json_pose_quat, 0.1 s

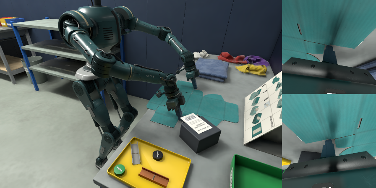R 607 -169 815, 39 -1 -92, 1 100 0, 0. L 609 199 815, 38 2 -93, -1 100 2, 0. Base. Camera 729 -848 1341, -39 77 -50, 89 45 0
{"right": {"position": [0.607, -0.169, 0.815], "rotation": [0.199, 0.007, 0.980, -0.003], "gripper": 0.000}, "left": {"position": [0.609, 0.199, 0.815], "rotation": [0.192, -0.003, 0.981, 0.009], "gripper": 0.000}, "base": [0.000, 0.000, 0.000]}

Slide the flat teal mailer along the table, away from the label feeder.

{"right": {"position": [0.572, -0.175, 0.811], "rotation": [0.191, -0.003, 0.981, -0.004]}, "left": {"position": [0.568, 0.193, 0.812], "rotation": [0.189, -0.009, 0.982, 0.012]}}
